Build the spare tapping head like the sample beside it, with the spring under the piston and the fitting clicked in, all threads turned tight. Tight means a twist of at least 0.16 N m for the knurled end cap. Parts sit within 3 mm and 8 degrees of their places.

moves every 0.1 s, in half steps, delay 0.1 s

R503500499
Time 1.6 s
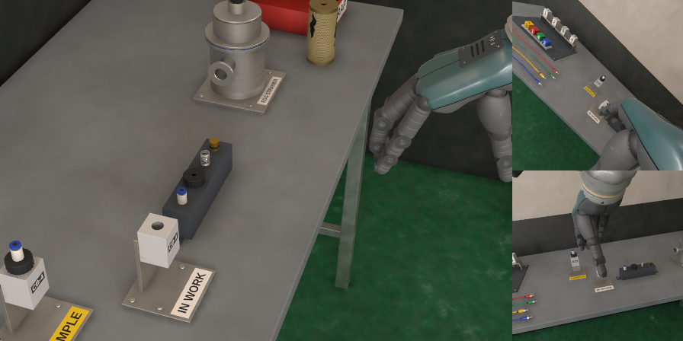C539 R548617402500600500401500515096t515488623i521606624m504606625r487607622l472604602e566565481

hold
Ri501500500r500489501l500498501
Ri502500500m501500500r500458494l502476507
Rm502500500r502437467l506446496
Rm502500500r503452448l507440467
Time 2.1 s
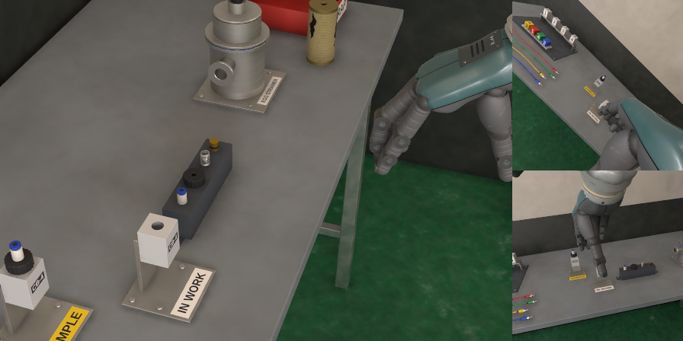C539 R548618402500600499401500515096t515488623i523605624m505606625r487574619l473587608e566565481

Ri501500500l505464455
Rl501491467
Rl500501485
Rr500500498l500501496
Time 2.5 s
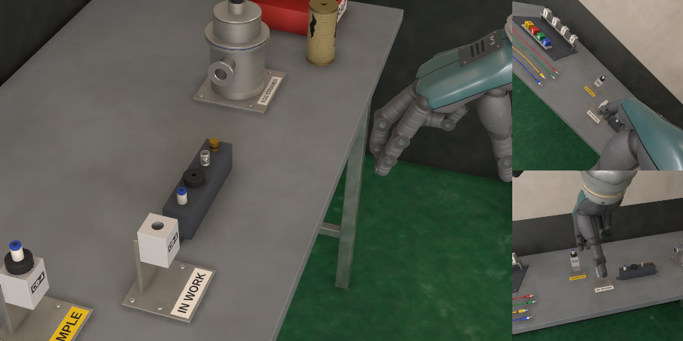C539 R548618402500600499401500515096t515488623i524605624m506606625r490540571l479538564e566565481

Rr500500496l500501497 B504499500
Rr500501497 B513497500
Rr500500498 B524495500
Rr500500499 B528495500
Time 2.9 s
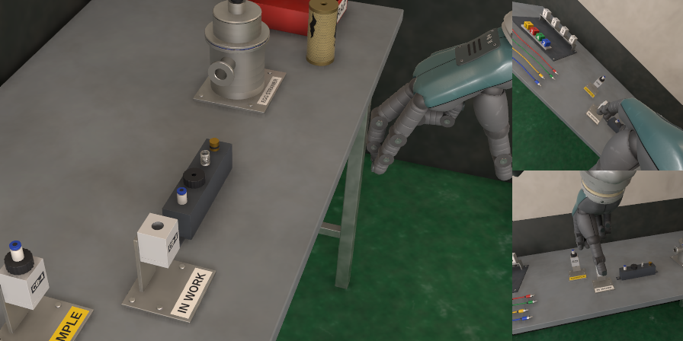C539 R547617403500600500401500515096t515488623i524605624m506606625r490540567l478539560e564565482

B522496501
hold
hold
hold
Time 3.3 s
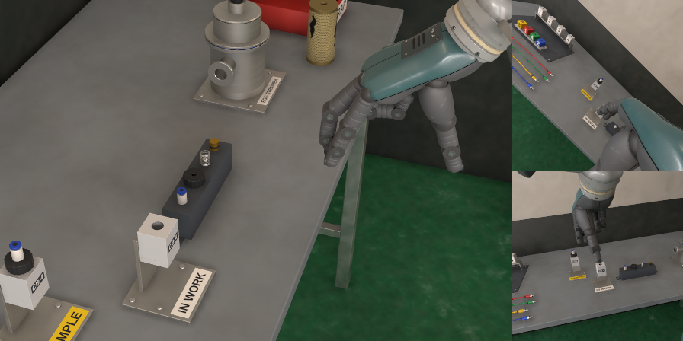C539 R537618406501600499401501515096t515488623i524605624m506606625r490540566l478539559e556565485

hold
hold
hold
hold
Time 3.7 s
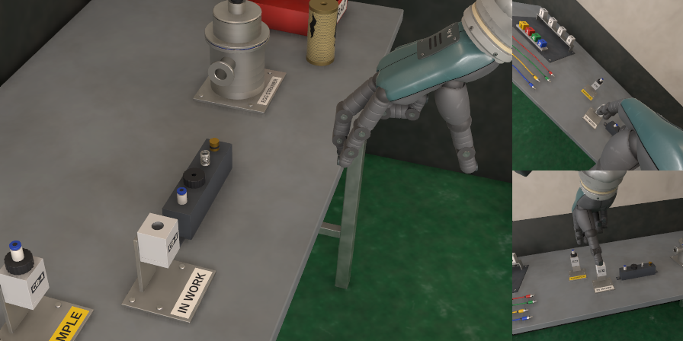C539 R539618405500600500401500515096t515488623i524605624m506606625r490540566l478539559e556565484

hold
hold
R489508519500502500500t500504501i500493501m500496500
R471518545500504500500t500510501i500487501m500490500
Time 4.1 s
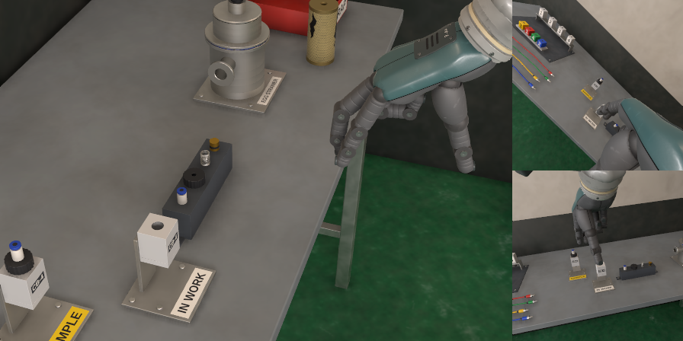C539 R539618405500600499401500515096t515488623i524605624m506606625r490540566l478539559e556565484

R457528572500506500500t500511501i500486500m500488500
R451530582t500513500i500489500m500488500
R449532588500506500500t500512500i500488500m500488500
R447532587500506500500t500512500i500487500m500488500
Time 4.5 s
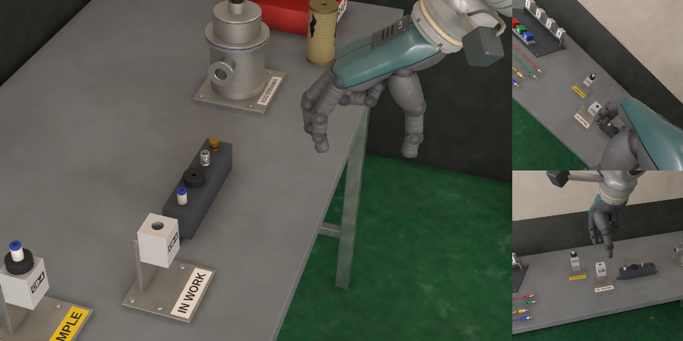C539 R530623420500600499402501518071t515503624i524588625m506591625r490540566l478539559e556570497

R447534587502508501500t500513500i500488500m500488500
R447536589502506501500t500511500i500488500m500488500
R445534589501506503500t500510500i500490500m500488500
R445534589499506502500t500509500i500495500m500489500
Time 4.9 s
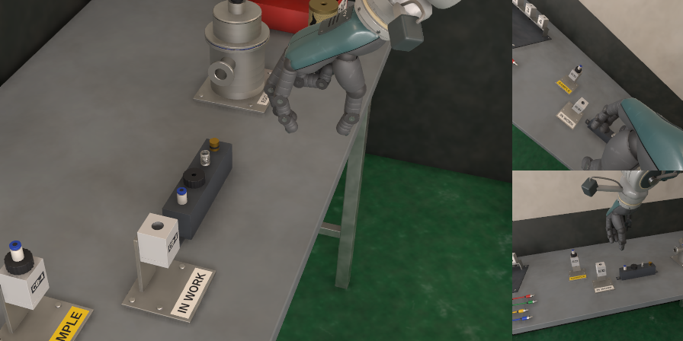C539 R519630439501600500403501522040t515518624i524571625m506575625r490540566l478539559e559578513

R445534589500508500500t500508500i500497500m500495500e531534562
R445534589500508500500t500503500m500497500
R445532589502506501500
R445534589501506503500t500507498i500495499m500495498r500500499l501500499
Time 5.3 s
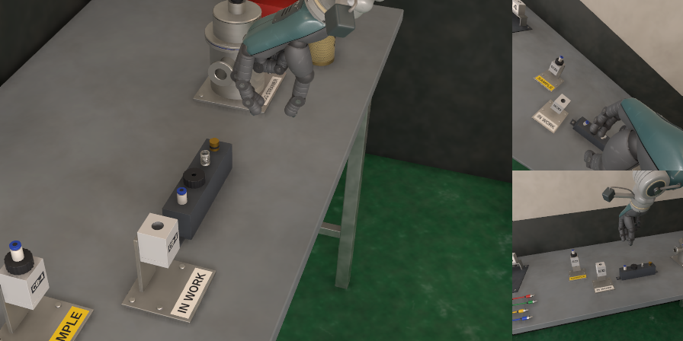C539 R507638458501600499404501527026t515525624i524567625m506567625r490540566l478539559e565586526

R447538587501508503500t500502500i500499500m500499500l501500500
R448544585t500507498i499497499m500497499
R450552580500506500500t500498501i500502501m500502501
R452560574
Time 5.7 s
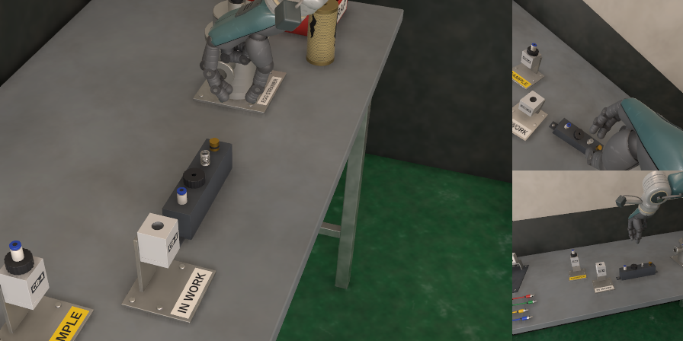C539 R497646476500600500405500531018t515531623i523564625m506564625r490540566l479539559e570594535

R460566564
R468564554
R477556541i500500499
R484544528
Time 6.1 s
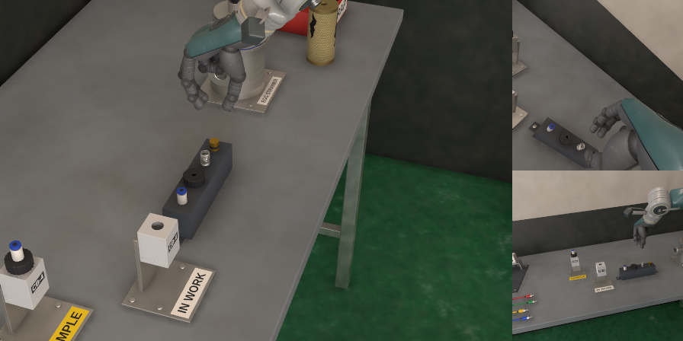C539 R489659489501600500405501532024t515527625i524566626m506566625r490540566l479539559e573602539

R491524514
R497510503
R501500498
hold
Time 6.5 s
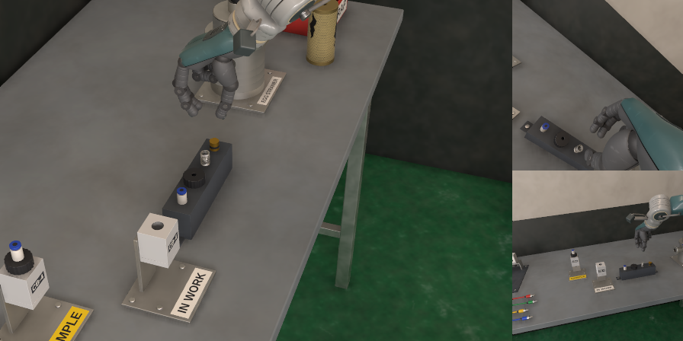C539 R487664493500600500405500532024t515527625i524566625m506566625r490540566l479539559e573605540

hold
hold
hold
R504496495
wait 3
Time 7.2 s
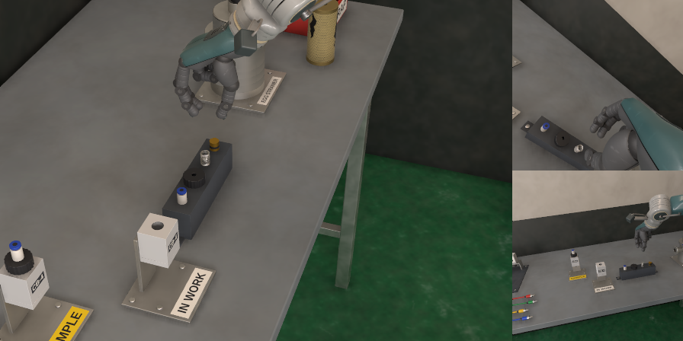C539 R487664492500600500405500532024t515527625i524566625m506566625r490540566l479539559e573605540

R499520502
R497544509e499516502
R495566515e497522501
R494568517
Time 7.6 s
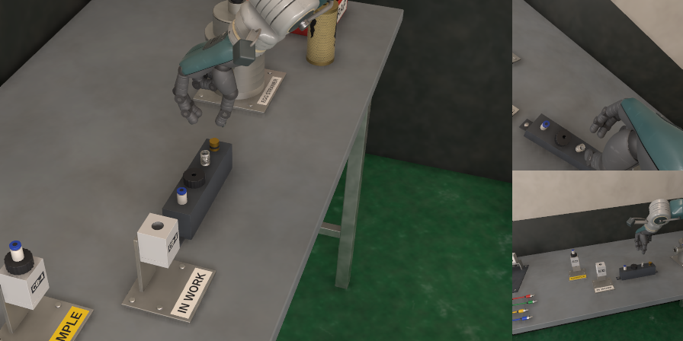C539 R486670494500600500405500532024t515527625i524566625m506566625r490540566l479539559e573606540

R495564513
R496554511
R498544506
R499536504
